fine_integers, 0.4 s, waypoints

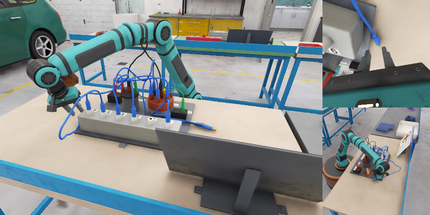R 751 -367 49, -41 4 -91, 47 -85 -25, 30. Base. Camera 1303 219 485, -81 -29 -50, -34 94 0
75095,-36692,4941,-28206,-7896,5872,3039,0,0,0

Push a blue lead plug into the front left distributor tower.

75211,-36359,2931,-28201,-7875,5677,3039,-8,58,-1
